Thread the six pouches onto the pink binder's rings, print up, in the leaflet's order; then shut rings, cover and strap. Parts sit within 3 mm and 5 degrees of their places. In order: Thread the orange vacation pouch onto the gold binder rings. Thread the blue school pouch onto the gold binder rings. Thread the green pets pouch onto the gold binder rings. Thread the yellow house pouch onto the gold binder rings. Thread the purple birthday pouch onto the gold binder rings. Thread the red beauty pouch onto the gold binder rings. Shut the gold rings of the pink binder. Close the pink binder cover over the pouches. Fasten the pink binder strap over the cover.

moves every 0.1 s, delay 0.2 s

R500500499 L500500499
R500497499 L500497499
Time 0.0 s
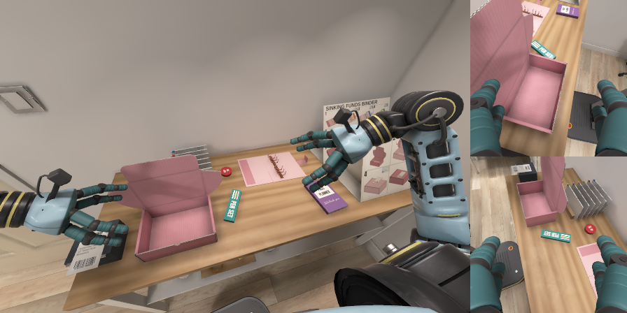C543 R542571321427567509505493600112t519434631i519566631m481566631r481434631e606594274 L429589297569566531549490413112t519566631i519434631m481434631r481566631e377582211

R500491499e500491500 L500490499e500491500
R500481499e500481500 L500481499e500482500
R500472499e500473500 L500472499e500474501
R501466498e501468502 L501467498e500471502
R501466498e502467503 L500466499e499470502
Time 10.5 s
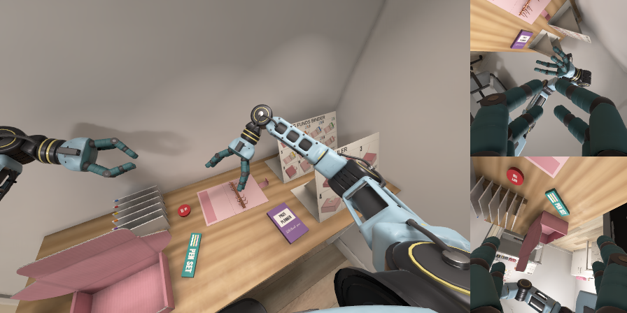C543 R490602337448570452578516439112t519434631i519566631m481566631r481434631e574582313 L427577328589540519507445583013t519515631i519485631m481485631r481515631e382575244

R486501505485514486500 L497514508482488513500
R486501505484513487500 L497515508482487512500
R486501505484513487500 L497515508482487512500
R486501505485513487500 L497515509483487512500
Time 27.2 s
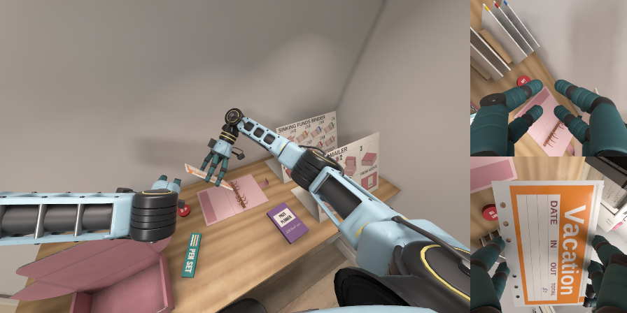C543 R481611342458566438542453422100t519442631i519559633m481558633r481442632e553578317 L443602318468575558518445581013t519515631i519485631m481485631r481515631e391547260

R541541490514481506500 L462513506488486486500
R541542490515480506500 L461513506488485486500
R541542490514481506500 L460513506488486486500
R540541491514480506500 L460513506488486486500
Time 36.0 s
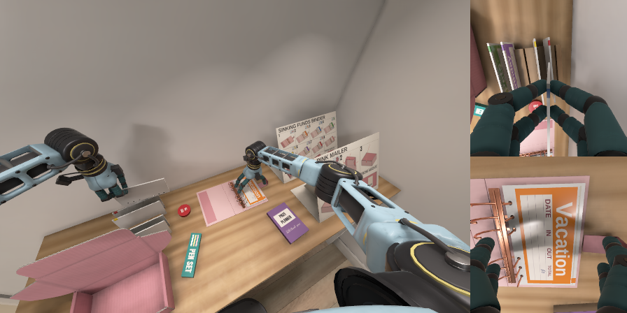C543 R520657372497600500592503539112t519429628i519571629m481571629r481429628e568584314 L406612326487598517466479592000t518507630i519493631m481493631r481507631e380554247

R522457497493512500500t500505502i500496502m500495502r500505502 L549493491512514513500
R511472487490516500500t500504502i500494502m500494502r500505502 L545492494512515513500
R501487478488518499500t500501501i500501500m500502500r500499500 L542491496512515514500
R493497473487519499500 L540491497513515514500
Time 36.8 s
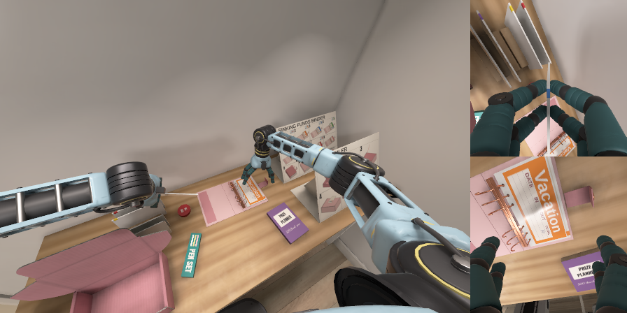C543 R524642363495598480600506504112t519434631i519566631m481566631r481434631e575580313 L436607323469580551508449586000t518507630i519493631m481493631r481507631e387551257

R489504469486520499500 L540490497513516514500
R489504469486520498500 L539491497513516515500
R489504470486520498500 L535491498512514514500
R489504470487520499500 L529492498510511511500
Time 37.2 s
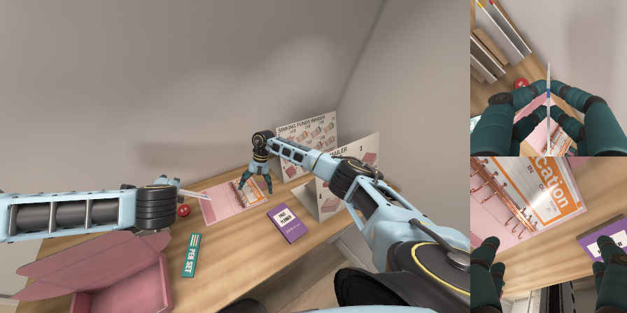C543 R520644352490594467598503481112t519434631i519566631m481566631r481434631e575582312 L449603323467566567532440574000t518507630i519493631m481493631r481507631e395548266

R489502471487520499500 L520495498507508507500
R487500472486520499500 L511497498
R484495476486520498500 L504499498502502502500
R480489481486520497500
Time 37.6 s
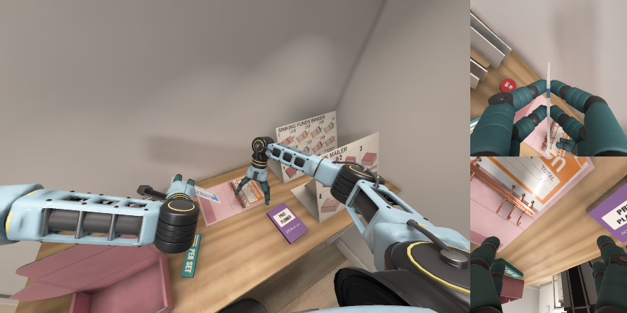C543 R516645343483588456591497458112t519434631i519566631m481566631r481434631e576585310 L457601323468556577545438564000t518507630i519493631m481493631r481507631e402548271

R475482487486519496500
R471475493486519496500
R467468498486519495500
R464462503486519495500
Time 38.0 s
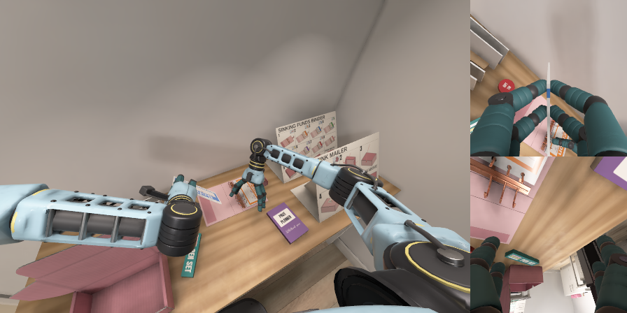C543 R509640338475581448579486440112t519434631i519566631m481566631r481434631e574586311 L457601323468555577546438563000t518507630i519493631m481493631r481507631e402548271

R461459505486519495500
R460457506486518494500
R460457506486518494500
R460457507486518494500
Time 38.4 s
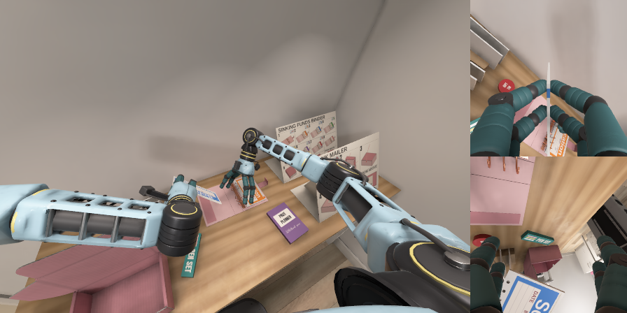C543 R496627339467574441563471428112t519434631i519566631m481566631r481434631e565583314 L457601323468555577546438563000t518507630i519493631m481493631r481507631e402548271

R460457507486519494500
R460457506486519494500
R464461505488517495500
R471467504490514496500
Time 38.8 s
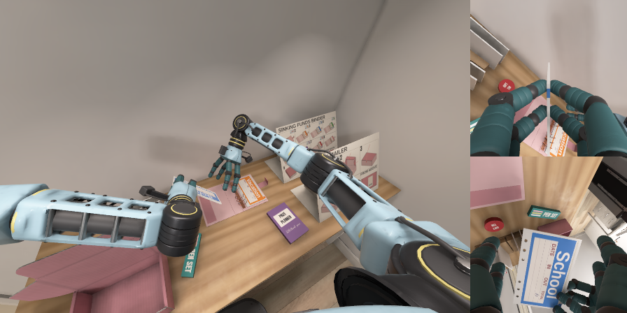C543 R483613342460567437544454423112t519434631i519566631m481566631r481434631e554578318 L457601323468555577546438563000t518507630i519493631m481493631r481507631e402547271

R480477502493510497500 L500499499
hold
R496495499
hold
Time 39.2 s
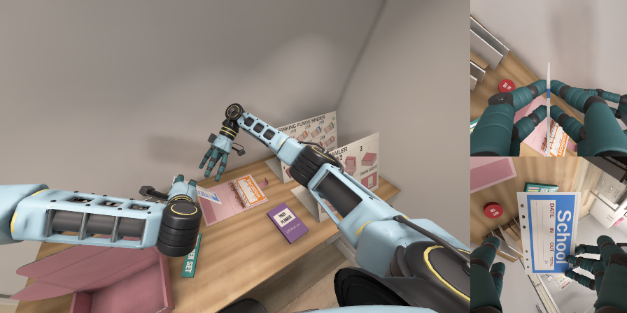C543 R475604344454562437532445423112t519434631i519566631m481566631r481434631e548575319 L457601323468555577546438563000t518507630i519493631m481493631r481507631e403547271

hold
Lt501490495i499517490m499518490r499482490
hold
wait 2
L499500499
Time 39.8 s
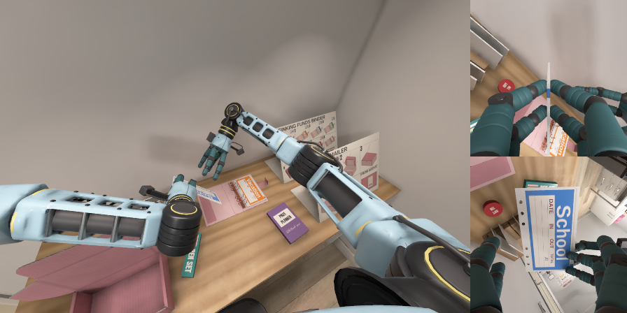C543 R475604344454562437531445423112t519434631i519566631m481566631r481434631e548575319 L457601323468555577546438563000t519507630i519493630m481493631r481507631e402547271

hold
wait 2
R498503495
R494507490501499500500
R488514483
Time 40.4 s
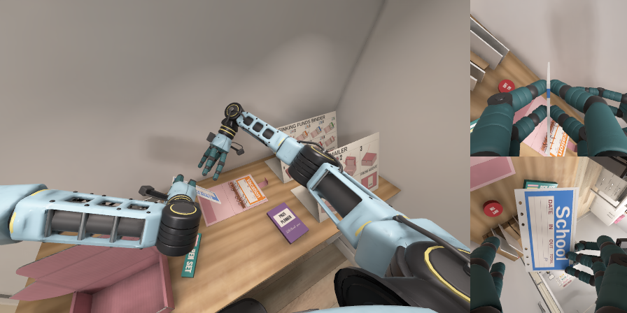C543 R475604344454562437531445423112t519434631i519566631m481566631r481434631e548575319 L457601323468555577546438563000t519507630i519493630m481493631r481507631e402547271

R484518478501498500500
R484520477
R486518479
R489515483500499500500
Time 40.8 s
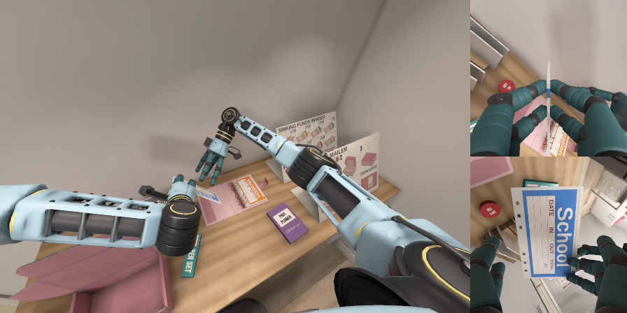C543 R471609339455563437532445423112t519434631i519566631m481566631r481434631e548578317 L457601323468555577546438563000t519507630i519493630m481493631r481507631e402547271

R492512486
R494509490
R496506492
hold
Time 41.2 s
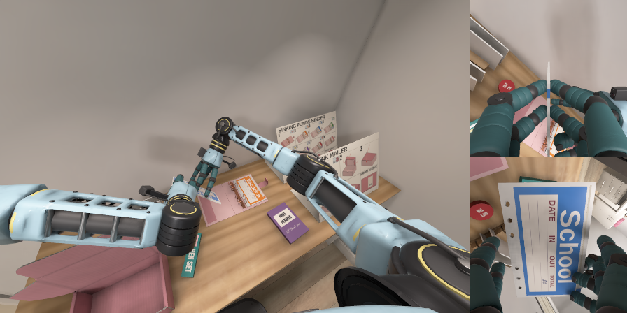C543 R467614334456563436533445423112t519434631i519566631m481566631r481434631e547581316 L457601323468555577546438563000t519507630i519493630m481493631r481507631e402547271

hold
R500500498
hold
Rt500512500i500489500m500488500r500512500
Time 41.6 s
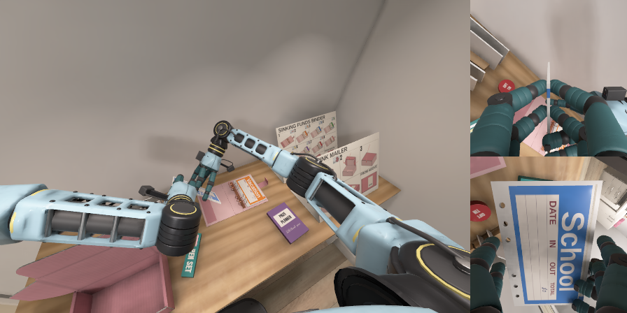C543 R466615332456563436533445423112t519434631i519566631m481566631r481434631e547582316 L457601323468555577546438563000t519507630i519493630m481493631r481507631e402547271

Rt500504502i500495502m500494502r500506502
Rt500503500i500497500m500498500r500503500
Rt500502500i500499500m500499500r500501500
Rt500509501i500489502m500489502r500511502
Rt500513502i500480503m500481503r500520503
Rt500514502i500478503m500478503r500522503
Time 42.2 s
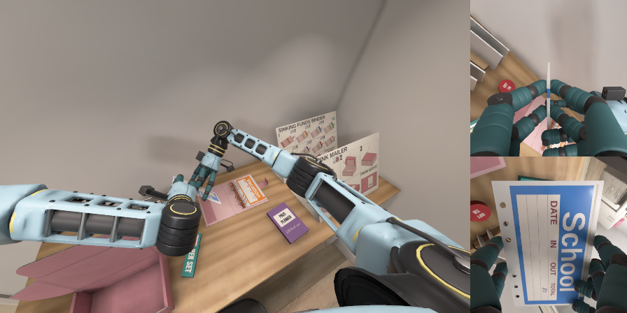C543 R466615332456563436533445423101t519442632i519559632m481559632r481441632e547582316 L457601323468555577546438563000t519507630i519493630m481493631r481507631e402547271

Rt500514502
hold
Ri500478503
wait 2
Lt500495498i500509496m500510495r500491496
L501499498t500501500i500501500m500501500r500500501
Lt500502500i500498500m500498500r500502500
L501498497t500504500i500496500m500496500r500504500
L504494491t500505500i500494500m500494500r500506499e503490501
R501498500 L505489484500499499500t500505500i500494500m500494499e504481500
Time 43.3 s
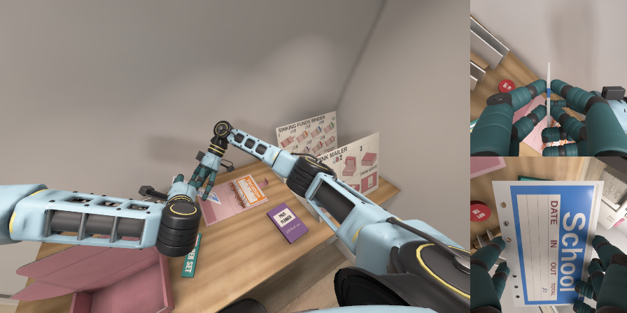C543 R466615332456563436533445423100t519443632i519559632m481558632r481442632e547582316 L457601322468555577546438563003t519509630i519490631m481490631r481510631e402547271

R506492506 L500489481497497497500i500497500m500496500r500504500e501484497
R512485513501501500500 L491492484495494494500e491492491
R521477523501501501500 L478500492491490490500e477500483
R528476527502500501500 L468507499489487487500
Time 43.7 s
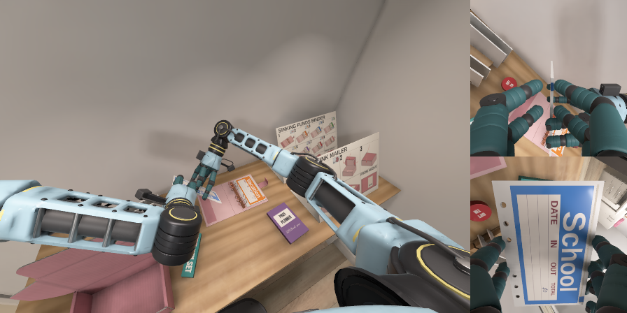C543 R467614334456563436533445423100t519443632i519559632m481558632r481442632e548581317 L457598318468558575543438566013t519514630i519485631m481485631r481515631e402543270

R534488523505495502500 L462511504488486486500
R537505513508490503500 L460513505487485486500t500501501
R539523502511485505500 L460512506487485485500
R540534495513483506500 L460512505487485485500e476515474
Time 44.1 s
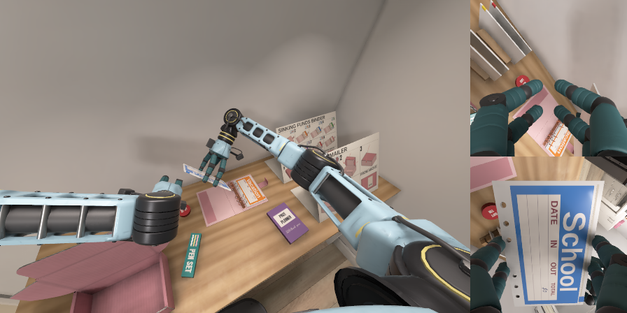C543 R478609342456565438537450422100t519443632i519559632m481558632r481442632e552577318 L446601318467572562523443579013t519515631i519485631m481485631r481515631e393545262

R541540491514481506500 L460513506488485485500
R541542490514481506500 L460513506488485486500
R541543490514480506500 L459513506488486486500
R541543490514481506500 L460513505488486485500
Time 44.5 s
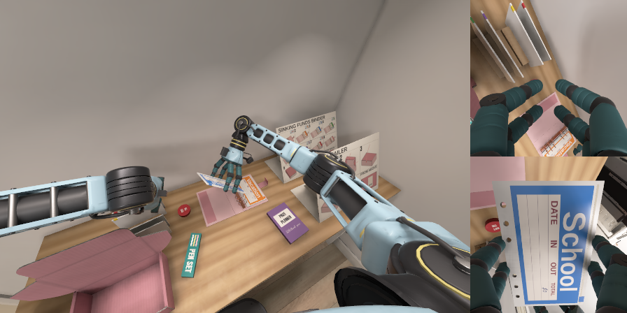C543 R491621341464572440556465425100t519443632i519559632m481558632r481442632e562582316 L432606320472585544499453588014t519515631i519485631m481485631r481515631e385550254

R541542491514481506500 L460513503488486485500
R540540492514481505500 L460513499487485486500
R536535496514480505500 L462513490487486486500
R532528501514480504500 L463514479487486487500
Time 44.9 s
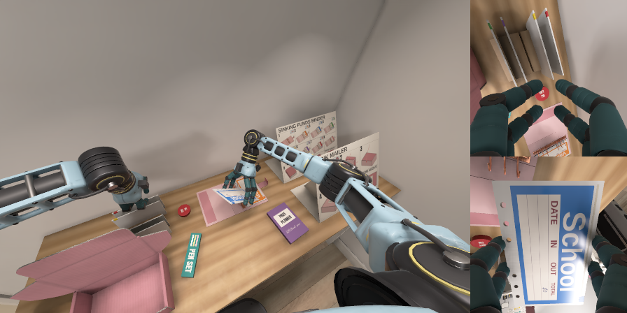C543 R506637338472580446575483436100t519443632i519559632m481558632r481442632e572585312 L418611321482595525475471592014t519515631i519485631m481485631r481515631e380553248

R527520508514480504500 L465514465487487488500
R523513513514480503500 L467515454487488489500
R518506520514480502500 L472520452488490490500
R514500525514479502500 L478527457490492492500
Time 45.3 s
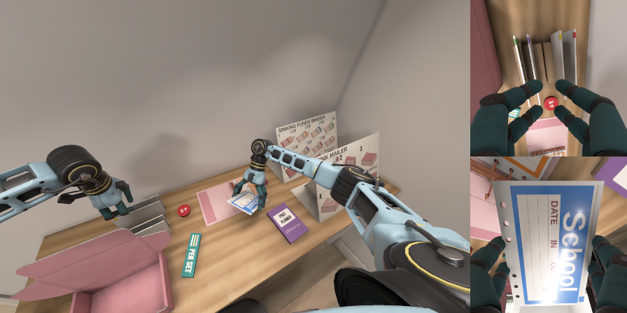C543 R514644340479586453587494451100t519443632i519559632m481558632r481442632e577585310 L407616312492599511460487591014t519515631i519485631m481485631r481515631e376555238

R512497528514479501500 L486537471493494494500
R511496529514479501500 L492545483495497497500
R512495529515480501500 L496543492e501509503
R511495529515480501500 L499535496
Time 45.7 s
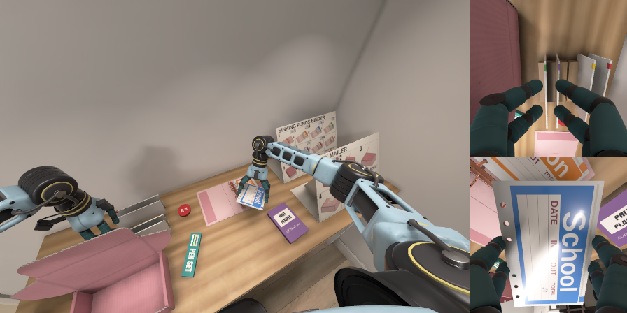C543 R520644351489593464597503476100t519443632i519559632m481558632r481442632e575583312 L401629301500600500453500588014t519515631i519485631m481485631r481515631e374559230

R512494529515480501500 L500520498
R512494528514479501500 L501509498
R512494529514479501500
R511495529514479501500
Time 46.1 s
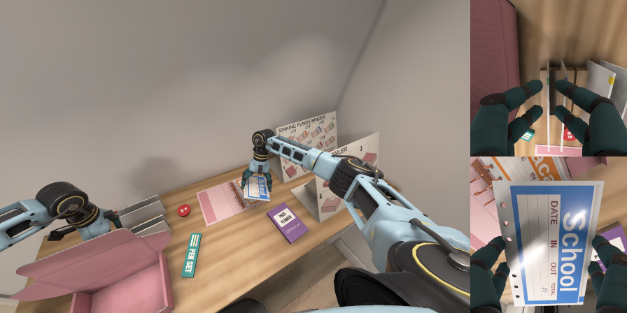C543 R523643359494597476600506497100t519443632i519559632m481558632r481442632e575580313 L401636300500600500453500588014t519515631i519485631m481485631r481515631e374560231

R511496529514480501500
R511499527514480501500
R508510523512482500500
R505522518510484499500
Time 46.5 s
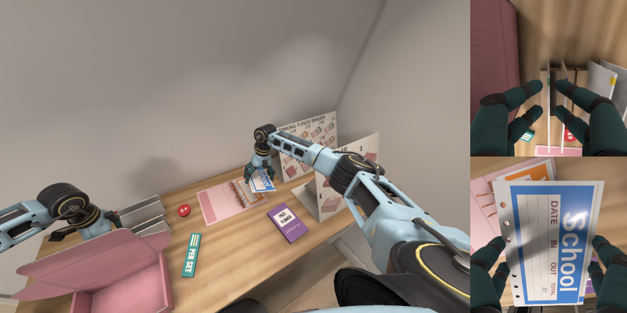C543 R527642370497599490597505522100t519443632i519559632m481558632r481442632e575578314 L401636300500600500453500588014t519515631i519485631m481485631r481515631e374561231

R502529511507488499500
R500529506505491498500
R500520502
hold
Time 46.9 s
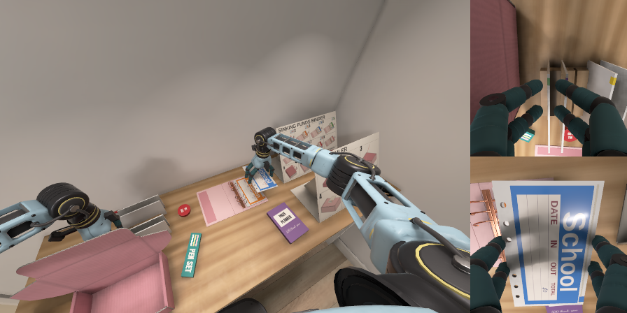C543 R528650375499600498593502538100t519443632i519559632m481558632r481442632e572580314 L401636300500600500453500588014t519515631i519485631m481485631r481515631e374561231

R500503499
hold
hold
hold
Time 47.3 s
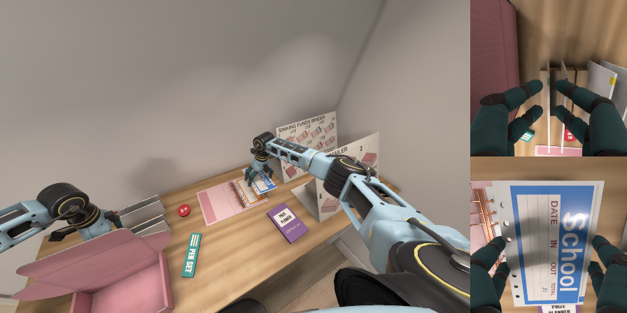C543 R528652375500600500592500540100t519443632i519559632m481558632r481442632e571581314 L401636300500600500453500588014t519515631i519485631m481485631r481515631e374561231

R497502497 L501505499500499500500
R492505495 L501511499
R484511492 L501516499
R478515491501499500500 L500517500
R475518489501499499500 L500516499
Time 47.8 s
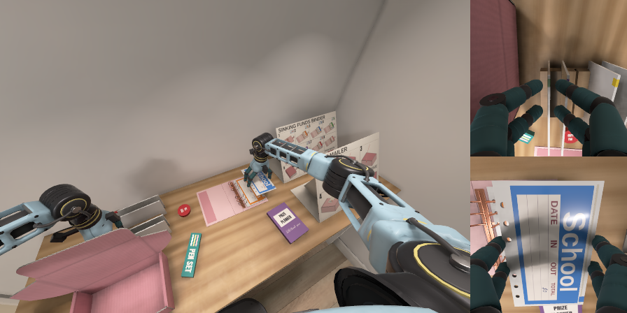C543 R526654375500600500592500539100t519443632i519559632m481558632r481442632e570582314 L401639300500600500452500588014t519515631i519485631m481485631r481515631e374562232

R476518489501499499500 L500514499
R482515492 L501511499
R490511495 L501507499
R497506497 L501504499
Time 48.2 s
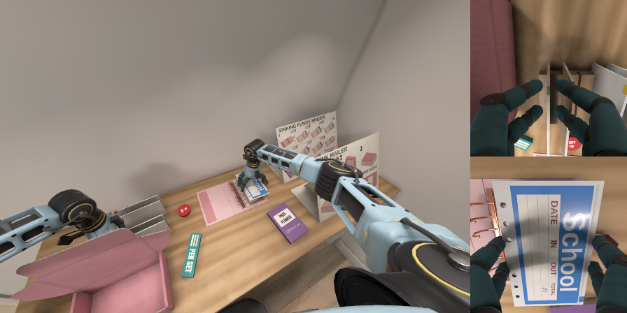C543 R518660372501600500591499540100t519443632i519559632m481558632r481442632e565585314 L401644300500600500452500588014t519515631i519485631m481485631r481515631e375563233

R499503498 Lt500494500i500504500m500505500r500495500
R501502499
R501502499 Lt500494500i500504500m500505500r500495500
R501504499 Lt500494500i500504500m500505500r500495500
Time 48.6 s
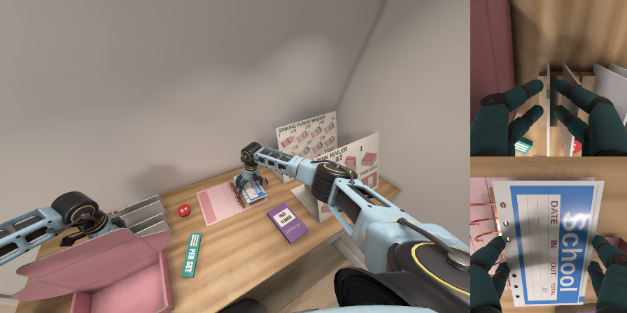C543 R517662371501600501591499540100t519443632i519559632m481558632r481442632e564585314 L401645300500600500452500588006t519510631i519488631m481489631r481511631e375564233

R501507499500500501500 Lt500494500i500504500m500505500r500495500
R501510499499500502500 Lt500498499i500504500m500505500r500495500
R501511499499500504500 Lt500496498i500504498m500505498r500497498
R501510499499500504500 Lt500492496i500511495m500512494r500490495
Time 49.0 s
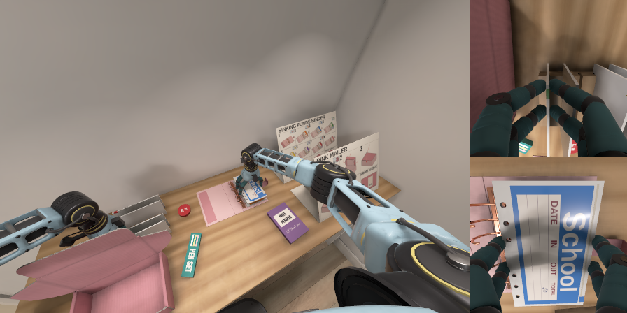C543 R517664371500600500591500540100t519443632i519559632m481558632r481442632e563586314 L401645300500600500452500588001t519507632i519490631m481491632r481508632e375564233

R501507499499500504500 Lt500487494i500517491m500518490r500483491
R501504499 Lt500486493i500518490m500519489r500482490
Li500517491
hold
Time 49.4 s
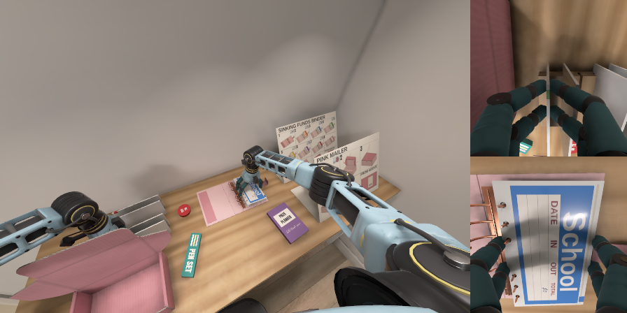C543 R517667371496600499591504540100t519443632i519559632m481558632r481442632e562588313 L401645300500600500452500588000t519506631i519492630m481493631r481507631e375564233

Lt500488494
Lr500483491
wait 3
L501499499
hold
hold
Rt500507501i500489502m500490502r500510502 L501494500
Rt500501500i500501500m500501500r500501500 L501487500
R501500499t500498500i500502500m500502500r500498500 L501475499
Rt500496500i500504500m500504500r500496500 L501463499
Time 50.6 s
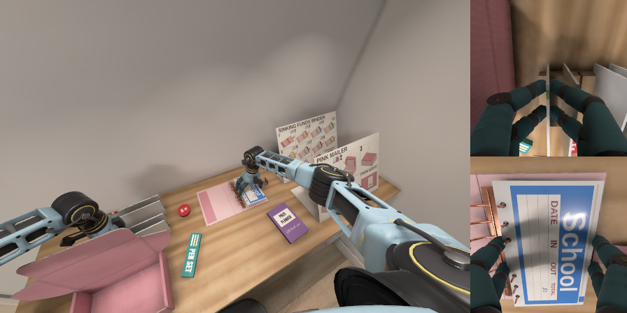C543 R517667371496600499591504540101t519442631i519559632m481559632r481442632e562588313 L401645300500600500452500588000t519506631i519492630m481492631r481507630e375563233

R502500499t500488498i500510497m500510497r500489497 L501449499
Rt500488497i500511496m500513495r500489497 L501440499
R503499500t500492497i500507497m500513494r500492497 L501435501
L503438505501501501500
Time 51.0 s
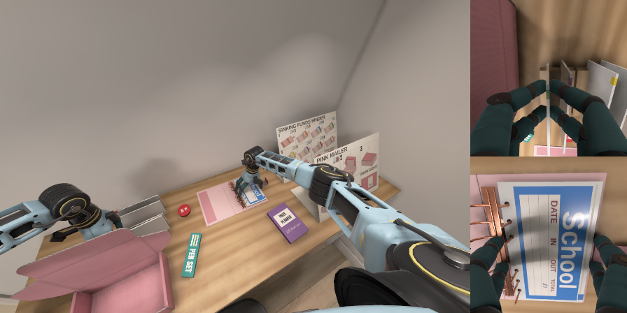C543 R517667371496600499591504540112t519433630i519566631m481566631r481435631e562588313 L402632300500600500452500588000t519506631i519492630m481493631r481507630e374559230

R502494500m500500499 L510453518504504504500e504485516
R501489499m500497501 L518471532507507507500e508486529
R501480500 L526488544510510509500e512492540
R503472500m500498501 L531497549513511511500e516496544
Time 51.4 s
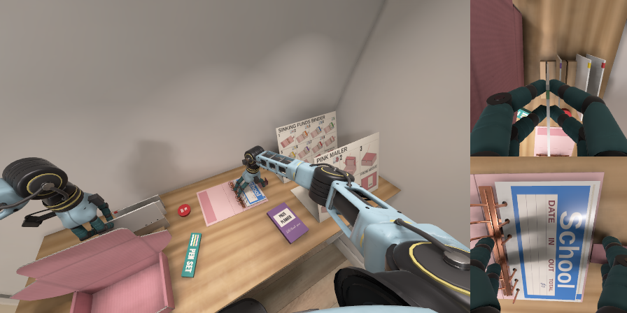C543 R518667372496600499591504540112t519428628i519571629m481574627r481429629e563587313 L403614304498600503454496589000t519506631i519492630m481493631r481507630e375554233

R512460504500501498500 L534499543514513512500
R521451505500503497500t500505503i500495503m500496503r500505503 L536498533515513513500
R526448504498506497500m500496503 L537495519514514513500
R526450500495510499500m500495503r500504502 L538493509514514514500
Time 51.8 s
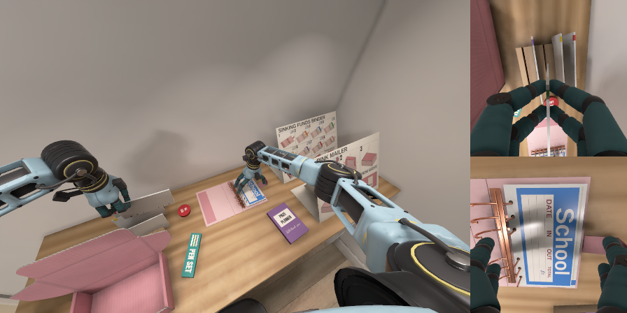C543 R520655372497600499592503539112t519430629i519570629m481571628r481430629e569583314 L414612320485597519469477592000t519506631i519492630m481493631r481507630e379553245

R516464491492514500500t500504502i500493503m500493503r500507503 L539491502514515514500
R506480482489518500500t500501500i500499500m500498501r500501500 L539490500514515514500
R496494475487519499500 L539490499513515514500
R491500472486520499500 L538491498513515514500
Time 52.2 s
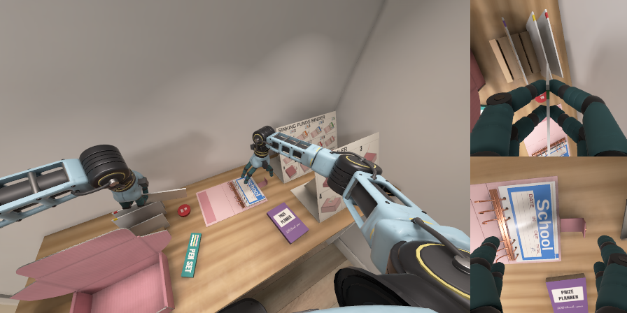C543 R526642372497600495596504529112t519435632i519565632m481565631r481435632e574578314 L424610323476591535487461591000t519506631i519492630m481493631r481507630e383552252

R489503470486520499500t500499500 L538491497512515514500
R489504469486520499500 L538490497513515514500e521492524
R490504469486520499500e497511496 L538490497513514514500
R490504469486520498500 L538490498513514514500
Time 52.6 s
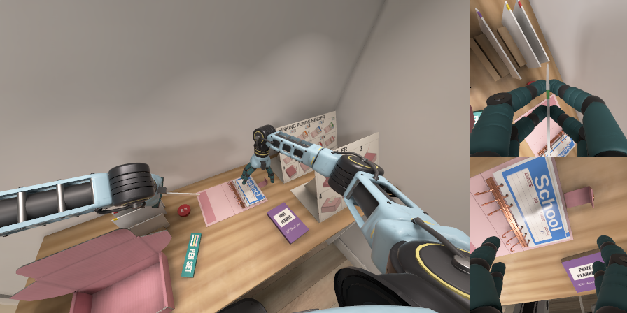C543 R523643361495598479600506502112t519434631i519566631m481566631r481434631e574580313 L439606323469578554513447584000t519506631i519492630m481493631r481507630e388550259

R490504470486520498500 L538490498512515514500
R490504469486520498500 L536491498512514514500
R490504470487520499500 L530492498511512512500
R490503469486520499500 L523494497508509509500
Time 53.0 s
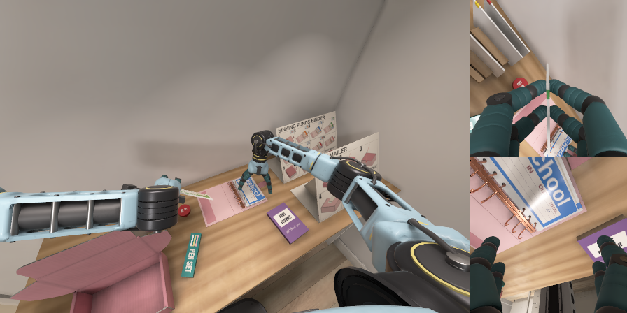C543 R520644353491594467598503481112t519434631i519566631m481566631r481434631e574583312 L449603323467566568532440573000t519506631i519492630m481493631r481507630e397548267

R488501471486520499500 L514496498505506505500
R486498474486520498500
R482492479486520497500
R478486484486520497500
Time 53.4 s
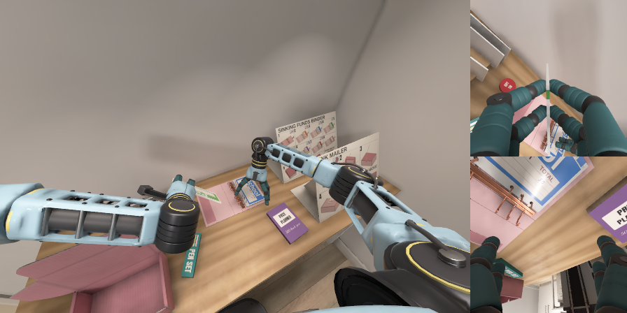C543 R516645343483588456591497459112t519434631i519566631m481566631r481434631e576586310 L457601323469556577545438564000t519506631i519492630m481493631r481507630e402547271

R473478490486520496500
R469471495486519496500
R465465501486519495500
R462460504486518494500
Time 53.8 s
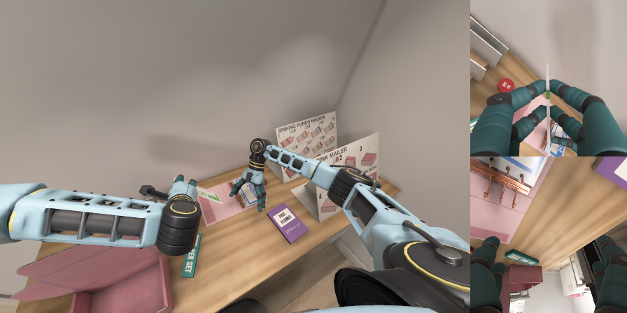C543 R508640338475581447579486440112t519434631i519566631m481566631r481434631e573587311 L457601323469556577546438563000t519506631i519492630m481493631r481507630e402547271

R461458506486519494500
R460457506486519494500
R461457506486519494500 L500499498
R461457506487518494500
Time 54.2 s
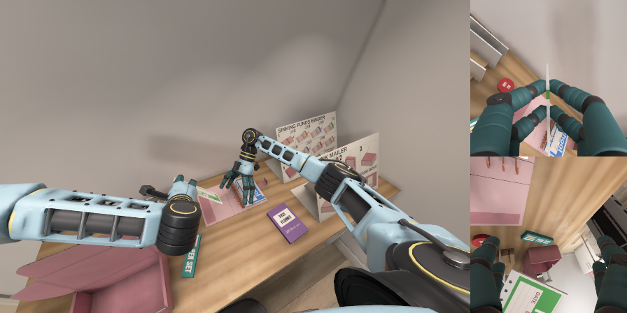C543 R496627340468574441563470428112t519434631i519566631m481566631r481434631e563584315 L457601323469556577546438563000t519506631i519492630m481493631r481507630e402547271

R461457506487518494500
R462458506487518494500
R467464505488516495500
R474472503491513497500
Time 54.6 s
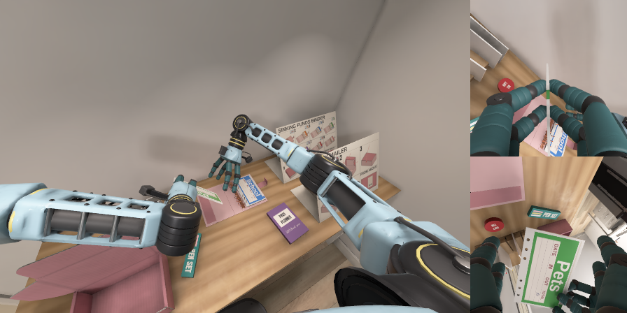C543 R481611342459566437542453423112t519434631i519566631m481566631r481434631e553579318 L457601323469556577546438563000t519506631i519492630m481493631r481507630e402547271

R485483501495508498500
hold
hold
R500499499
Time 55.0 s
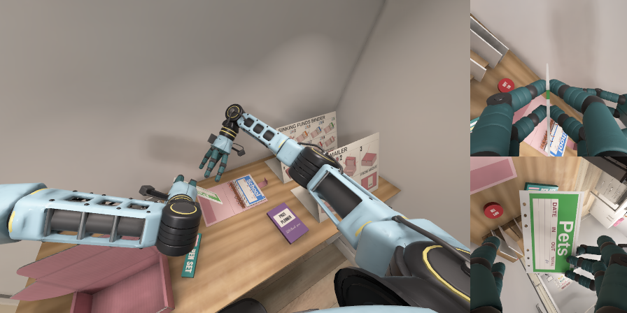C543 R475604344454562437531445423112t519434631i519566631m481566631r481434631e548576318 L457601323469556577546438563000t519506631i519492630m481493631r481507630e403547271

hold
hold
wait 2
R498503494
R495507490499499500500
